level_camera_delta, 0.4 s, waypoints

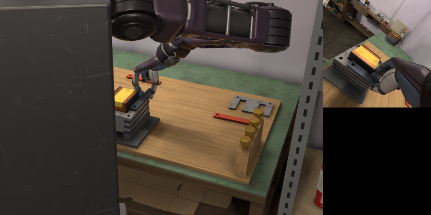R -37 598 1082, -4 100 -8, -92 -1 39, 16, tips 12 24 105, 20 52 106, 5 52 105, -9 36 47, -18 35 43. Base. Camera 700, 1 51 86, 100 -1 0

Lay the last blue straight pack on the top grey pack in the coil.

R508500516506499496517t500493500i500509499m500509500r500499503l500499503
